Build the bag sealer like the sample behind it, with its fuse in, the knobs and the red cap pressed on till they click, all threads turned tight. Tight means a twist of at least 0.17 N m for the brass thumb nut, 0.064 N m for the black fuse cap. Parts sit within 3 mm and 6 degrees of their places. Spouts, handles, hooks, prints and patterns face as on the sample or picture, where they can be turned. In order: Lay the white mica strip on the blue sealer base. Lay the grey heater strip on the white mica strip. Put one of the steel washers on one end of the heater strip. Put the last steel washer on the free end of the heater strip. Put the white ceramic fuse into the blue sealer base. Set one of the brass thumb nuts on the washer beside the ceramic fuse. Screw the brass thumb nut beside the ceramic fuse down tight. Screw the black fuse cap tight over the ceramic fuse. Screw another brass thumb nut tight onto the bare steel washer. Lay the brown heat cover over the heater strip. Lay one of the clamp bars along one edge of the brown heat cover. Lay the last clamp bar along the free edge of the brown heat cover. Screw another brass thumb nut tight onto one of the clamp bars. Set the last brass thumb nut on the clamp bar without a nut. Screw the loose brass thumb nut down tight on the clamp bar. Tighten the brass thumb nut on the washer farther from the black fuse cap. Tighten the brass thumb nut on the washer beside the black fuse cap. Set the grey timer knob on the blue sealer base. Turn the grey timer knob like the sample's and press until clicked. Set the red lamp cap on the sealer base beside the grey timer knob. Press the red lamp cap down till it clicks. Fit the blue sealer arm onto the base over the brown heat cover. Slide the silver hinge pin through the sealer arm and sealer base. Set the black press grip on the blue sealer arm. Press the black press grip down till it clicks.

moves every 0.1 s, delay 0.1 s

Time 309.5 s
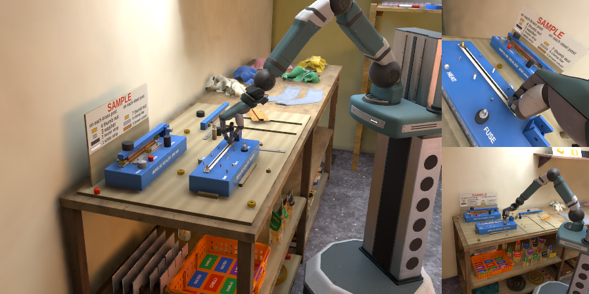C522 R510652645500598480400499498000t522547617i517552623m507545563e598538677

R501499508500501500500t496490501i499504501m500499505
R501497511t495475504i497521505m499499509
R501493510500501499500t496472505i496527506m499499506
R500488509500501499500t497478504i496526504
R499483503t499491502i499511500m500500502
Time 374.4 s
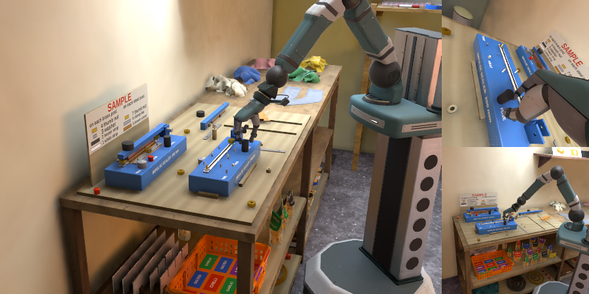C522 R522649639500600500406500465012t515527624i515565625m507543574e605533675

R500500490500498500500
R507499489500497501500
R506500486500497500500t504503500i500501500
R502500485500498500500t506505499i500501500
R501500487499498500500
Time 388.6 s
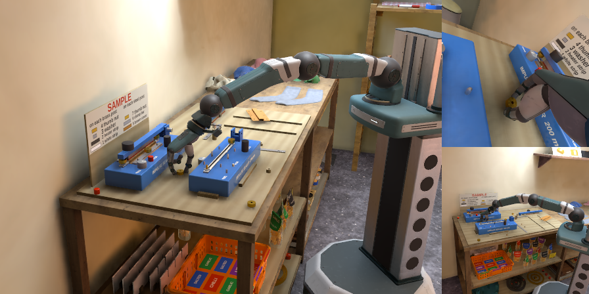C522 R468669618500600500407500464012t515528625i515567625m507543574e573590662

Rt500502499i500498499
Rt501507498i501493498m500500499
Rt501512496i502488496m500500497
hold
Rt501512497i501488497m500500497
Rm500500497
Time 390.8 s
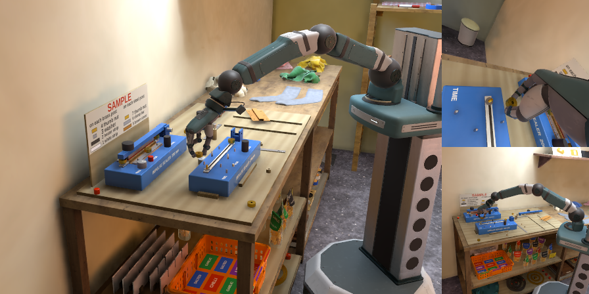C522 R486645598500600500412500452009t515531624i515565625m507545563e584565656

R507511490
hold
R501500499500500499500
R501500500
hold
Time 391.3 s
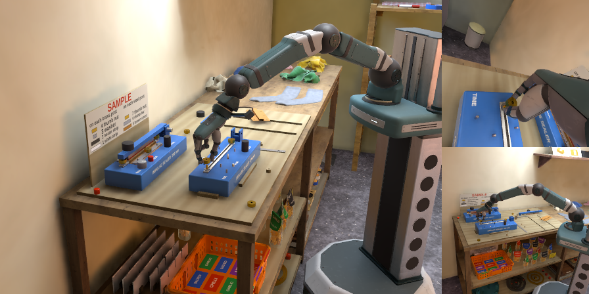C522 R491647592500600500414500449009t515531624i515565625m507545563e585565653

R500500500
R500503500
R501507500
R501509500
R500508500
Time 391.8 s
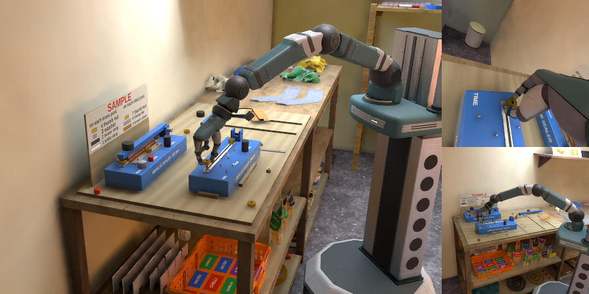C522 R491649592500600500414500449009t515531624i515565625m507545563e585566653

R500506500
R500502500
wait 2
Rt501506499i501494499
Rt500501500i500500501
Rt500498500i500502500
hold
Ri500501499
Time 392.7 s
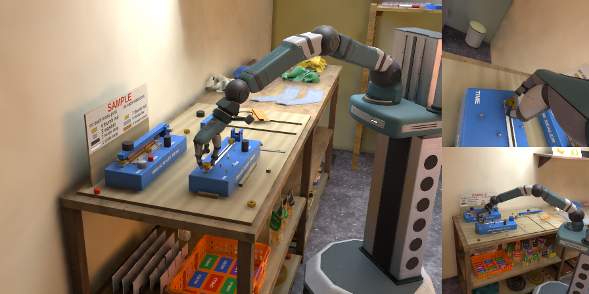C522 R491651592500600500414500449011t515529625i515566626m507545563e585567653

hold
hold
R499501501500500501500
R503502499500499501500i500499500
R513501495500498500500
R514500496
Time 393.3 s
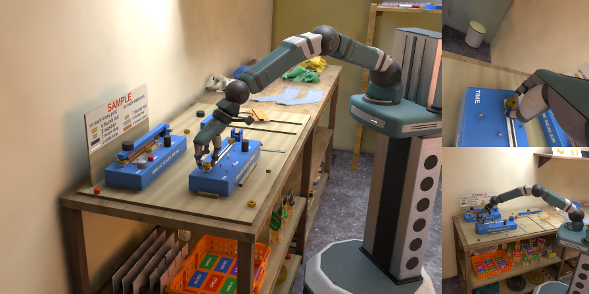C522 R491652592500600500414500448013t515528624i515567625m507545563e585567653

R504500502500500500500i500497500
R494500508500502500500
R491500513i501495499
R493500516500503500500i500494499
R496500517
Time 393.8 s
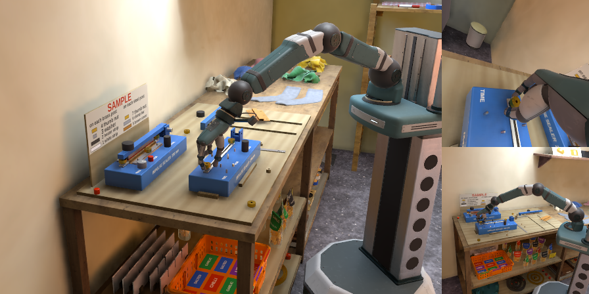C522 R493652593499600500414499448014t515528624i515570626m507545563e586565653

R492500509500502499500i501491498
R482500496i501491498
R483500488500500500500
R496501489500499500500t500498500i500502501m500499504
R506499491500498501500i500505501m500499505
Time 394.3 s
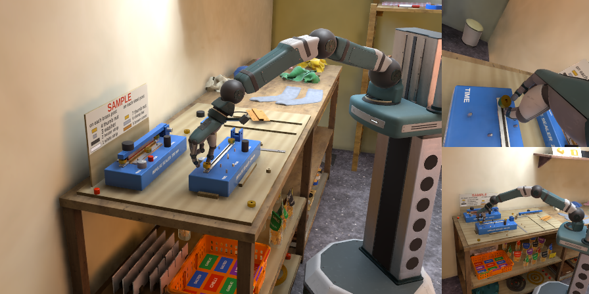C522 R487652594500600500413500451010t514528624i516562624m507545563e583571653

R509500489500498501500t503501500
R507500486500498500500t505502500
R504500485500498500500t507504499m500500502
R507500492t507507499
R517500504t505509498
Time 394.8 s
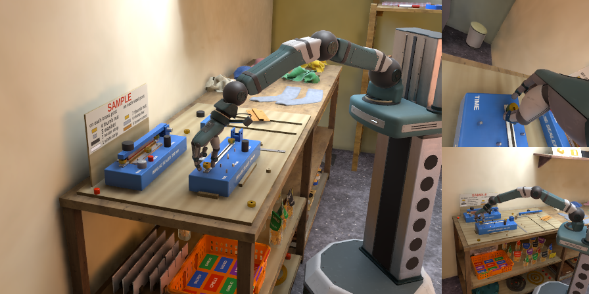C522 R490652589500600500415500447019t514521625i516567625m507544568e584571651

R517499512t501505499
R505498512500501500500t498500500m499500502
R493501510500502500500t497498501
R490501512500502500500i499499500m500500502
R493500516500502500500m500500502
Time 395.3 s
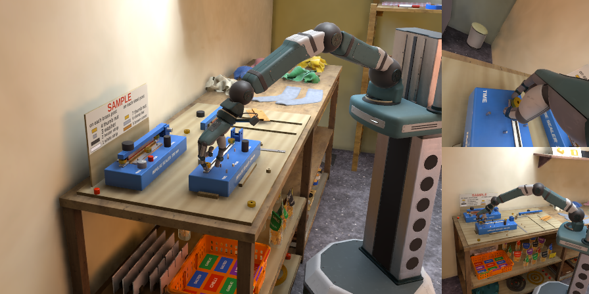C522 R494652592499600500415499448013t516527624i516568625m506543570e586565653

R496500517500502499500m500500502
R493500509500502499500i500494499
R483500496
R483500487i500498500m500500501
R495501488500499500500i500501500
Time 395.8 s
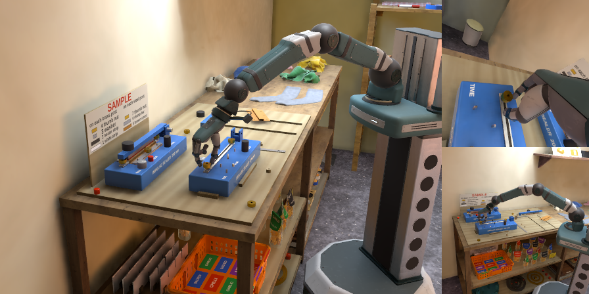C522 R489651596500600500413500451014t515526624i515566625m506543572e584567654

R506499490500498501500m500500501
R509500489500498501500
R506500487500498500500t504504499
R503500485500498500500t506506499
R507500491t506508499
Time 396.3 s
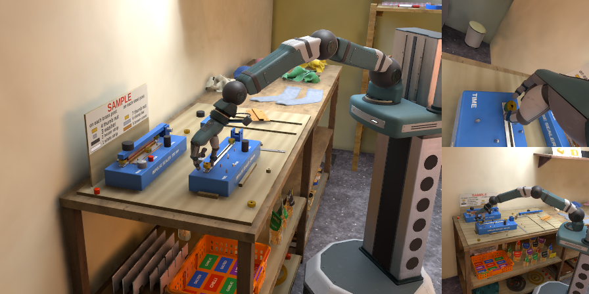C522 R489652591500600500414500448020t511521625i515567625m506543573e584570652

R517500504t504510499
R517499512
R506499512t499500500
R494501510500502500500t498498500m500500501
R490501512t498497500
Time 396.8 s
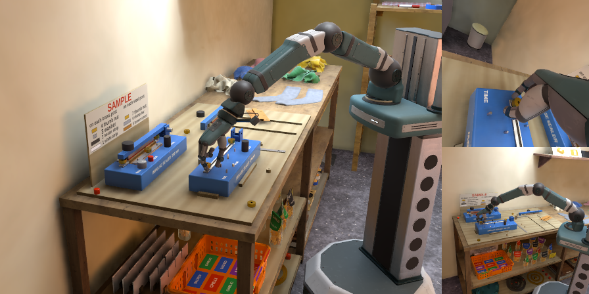C522 R495652591499600500415499447012t517529624i516568625m506543574e587564652

R493500516500502499500i499498500
R496500517500502499500
R493500509500502500500i500494499
R483500496
R483501487500500500500i500499500
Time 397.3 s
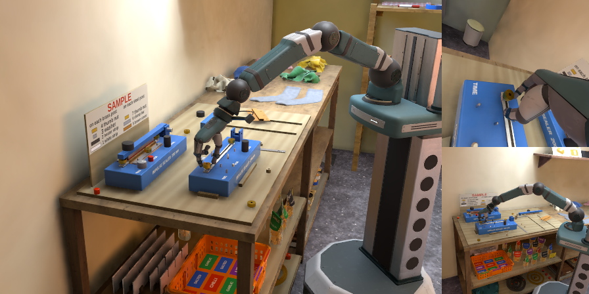C522 R491652597499600500413499451014t515526624i515568625m506543574e585564655

R495501488500499500500
R506499490500498500500i500501500
R509499489500498500500t503503500
R506501486500498500500
R503500485500498500500t505506500
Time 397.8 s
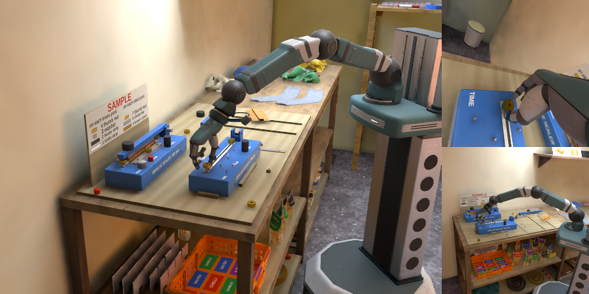C522 R489652592500600500414500449018t512522624i515567625m506543574e583570652

R507500492
R517500504t504510499
R518499512t502507499
R506499511t499500500
R494501510500502500500
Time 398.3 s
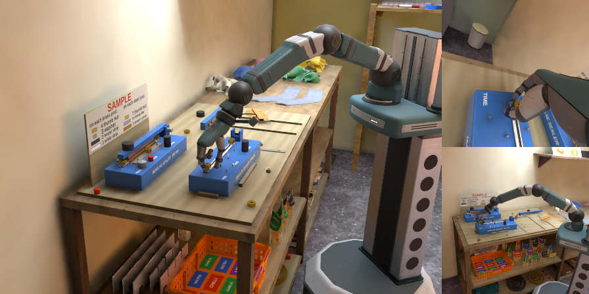C522 R495652591500600500415500447011t517529624i515567625m506543574e586565652

R490501512t498497500
R492500516500502500500i499498500
R496500517500502500500
R499500513500502500500i500494499
Ri501495499
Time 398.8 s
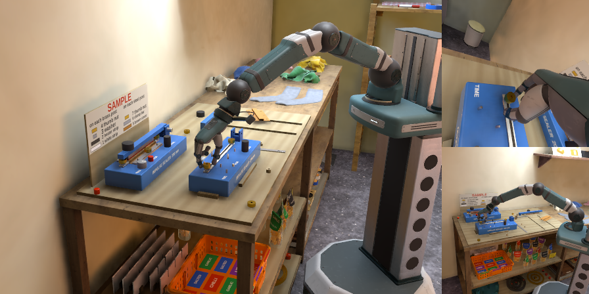C522 R492652596499600500413499450015t515527624i515570626m506543574e585564655

R500501500i500498500
hold
Ri500499500
hold
R499500499
R489499494
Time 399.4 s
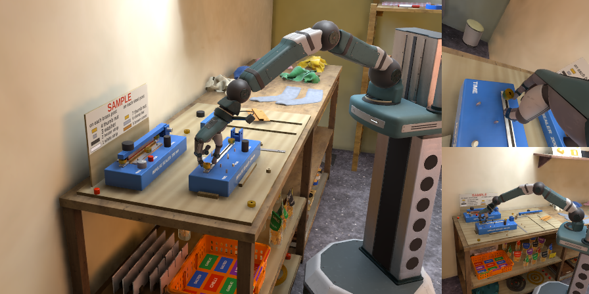C522 R492652598499600500413499451013t515526624i515567625m506543574e585563655

R481499488500500499500
R488500487500499499500i500501500
R501501490500498500500
R508499490
R508500488500498500500t503503500
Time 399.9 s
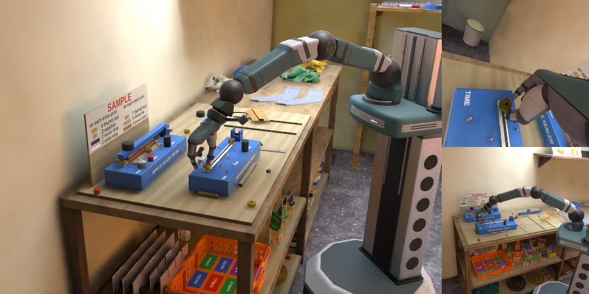C522 R487652593500600500414500450016t512524624i515567625m506543574e583571653

R505500486500498500500t505504500
R505500487500498500500t506507500
R512500497t506509499
R519500509t503509499
R513499513t500502499
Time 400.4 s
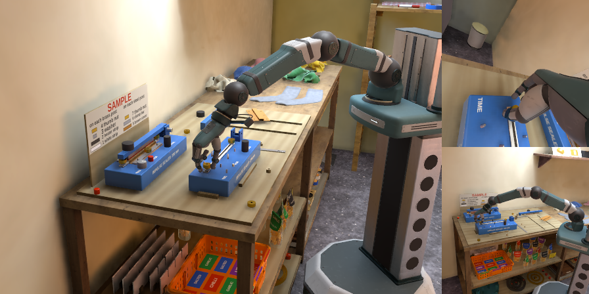C522 R491652588500600501415501447014t517526625i515567625m506543574e585569651

R499499511500502500500t498498500
R491501511
R490500515500503500500
R494500517i499496499
R496500514500502500500
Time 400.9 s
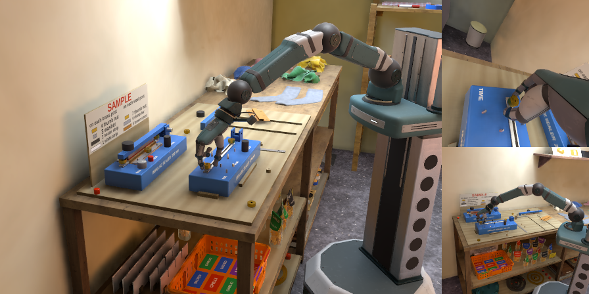C522 R492652594500600500414500449016t516527624i515572626m506543574e586565654

R488500502i500493499
R480499491i500497500
R488501487500499500500i500500501
R502501489i500501500
R509499490500498500500
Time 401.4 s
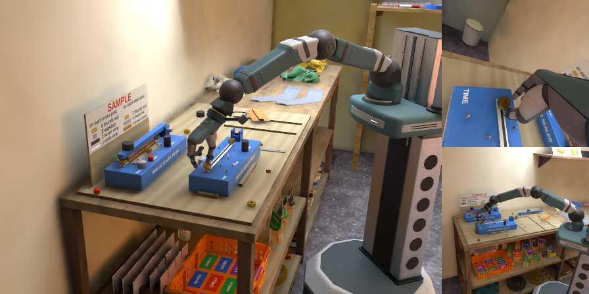C522 R486652594500600500413500450015t514525624i515566625m506543574e583571653

R508500487500498500500
R505500485500498500500t505503500
R505500487t506507499
R512500498500499500500t506509499
R519500509t503508499
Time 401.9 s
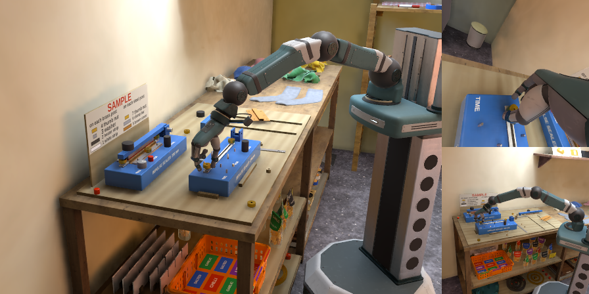C522 R490652588500600500415501447018t515522625i515567625m506543574e584571651

R512499513t500502500
R499499511500502500500t498499500
R491501511t498498500
R491500515500503500500
R494500517
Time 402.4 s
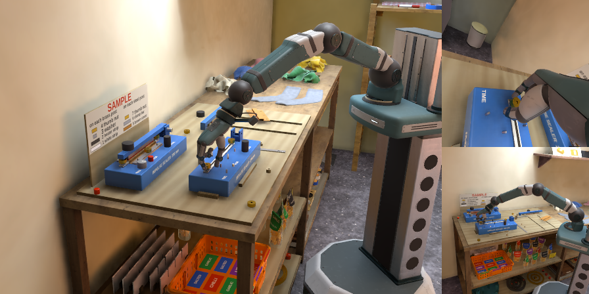C522 R493652592500600500415500448014t516527624i515570626m506543574e586565653

R496501514500502500500i500494499
R488500502
R480499491i500496500
R488501487i500500501
R502501489500499500500i500501500
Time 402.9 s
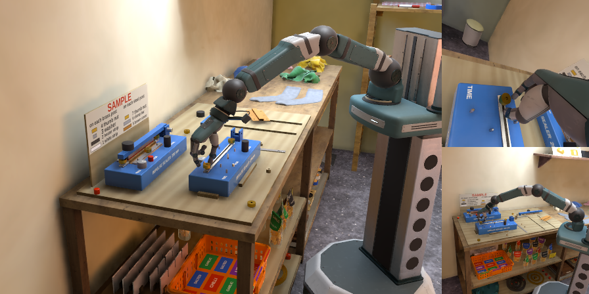C522 R487651595500600500413500451013t516527624i515566625m506543574e583569654

R509499490500498500500
R508500487500498500500
R505500485500498500500t505503500
R505500487500498500500t506506500
R512500498t506509499
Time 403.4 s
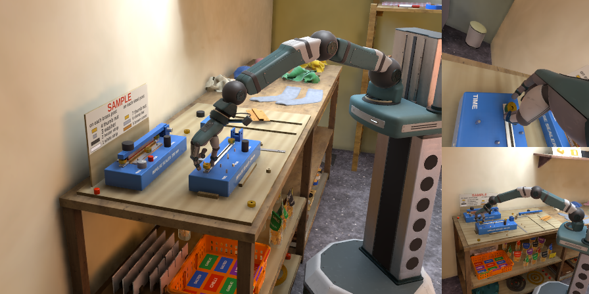C522 R490652590500600500415501448020t512520625i515567625m506543574e584571651

R519500509t503508499
R513499513t500502500
R499499511500501500500t498499500
R490501511500502500500
R490500515500503500500t498498500
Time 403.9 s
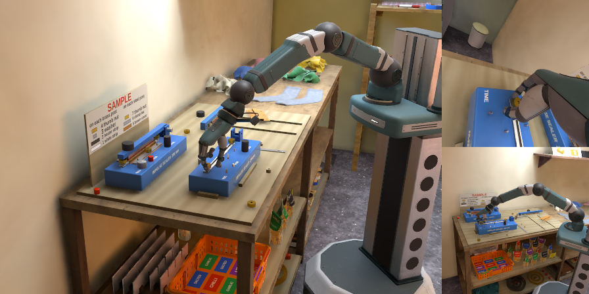C522 R495652591500600500415500447013t517528624i516569625m506543574e586564652

R494500517500503500500i499497500
R496500513i499494499
R488500502
R480500491i500497500
R488501487i501500500
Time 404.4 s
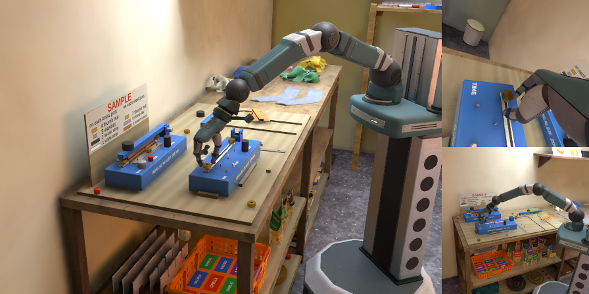C522 R490651597500600500413500450014t515526624i515567625m506543574e584566655

R502501489500499500500i500501500
R509499490500498500500i500501500
R509500488500498500500t504502500
R505500486500498500500t505504500
R504500487t506507500
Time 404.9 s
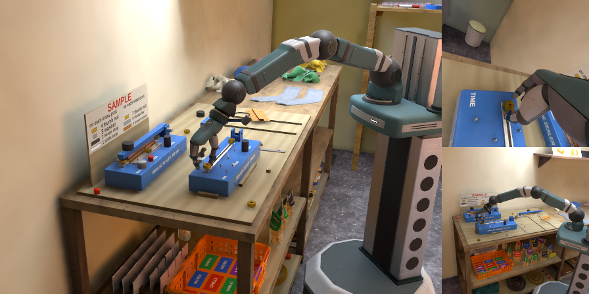C522 R489652591500600500414500448019t511521625i515567625m506543574e584571652

R512500497t506509499
R519500509t503509499
R513499513t500502499
R500499510500501500500t498498500
R494501506
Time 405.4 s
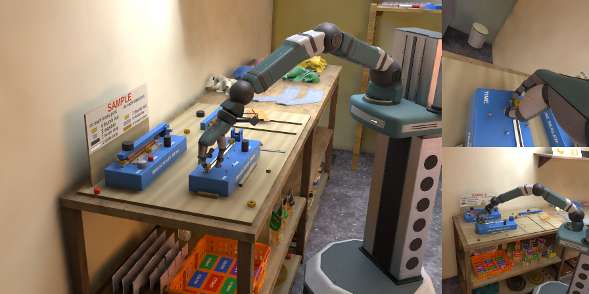C522 R495652591500600500415500447012t518529624i515568626m506543574e587564652

hold
Rt499499500i499498499
Ri499496499
hold
R499500503i500495499
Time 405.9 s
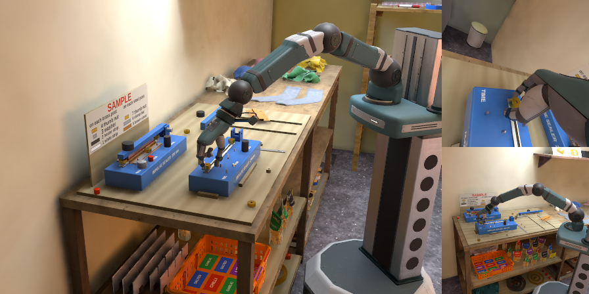C522 R494652592500600500415500448015t515527624i515570626m506543574e586565653

Ri500494499
R498500505500501500500i500493499
R496500509
R495500513500502500500i500492499
R497500515500502500500i501491499
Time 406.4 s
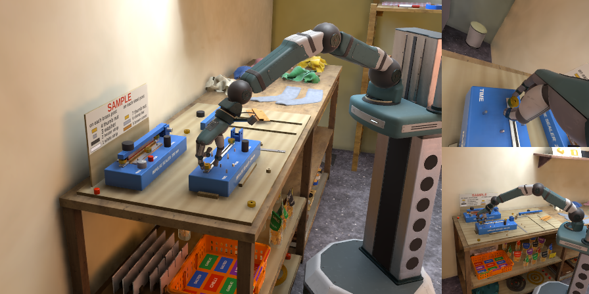C522 R493652593500600500414500448016t515526624i515571626m506543574e586565653

R494500509500502500500i501490498
R484500497
R482501489
R493501490500499500500i500502500
R505499491500498500500i500505501
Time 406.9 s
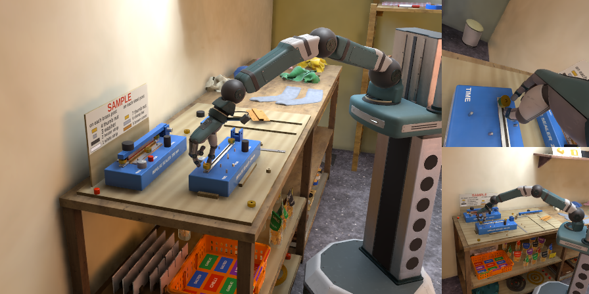C522 R487652594500600500413500451011t515526624i516561624m506543574e583570654

R509499489500498500500i500505501
R507501486500498500500t504503500
R504500485500498500500
R507500491t506508499
R516500503t505510499
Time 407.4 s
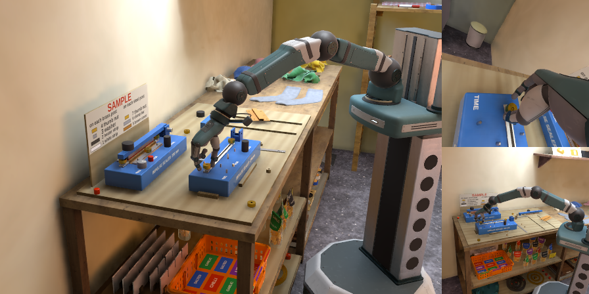C522 R490652589500600500415500447020t513520625i516566625m506543574e584571651

R518499511
R507499512500501500500t499500500
R495501511500502500500t498498500
R490501512500502500500t498497500i499500500
R492500516500502500500
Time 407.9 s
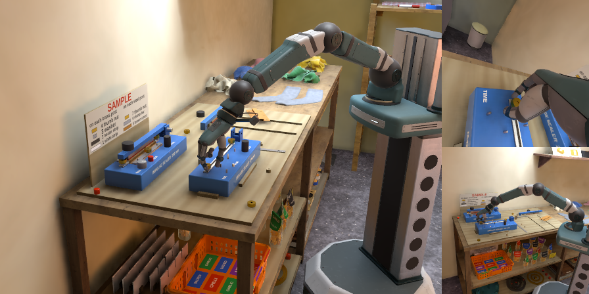C522 R494652592500600500415500448013t516528624i516568625m506543574e586564653

R496501517500502499500t499499500i499496499
R493501510500502499500i499494499
R483500497i500494499
R482500488i500498500
R494501488500499500500i500500501
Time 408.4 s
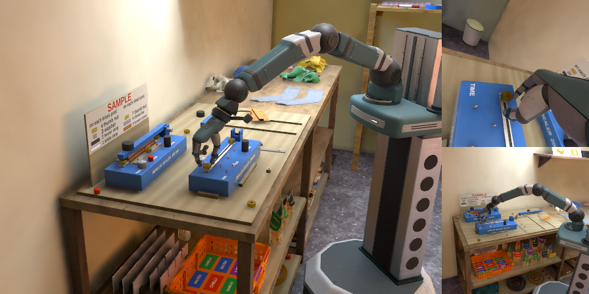C522 R489652596500600500413500451014t515526624i515567625m506543574e584567654

R506499490500498501500i500501500
R509499489500498501500
R507500487500498500500t503503500
R504500485500498500500t505505500
R507500490t506508499
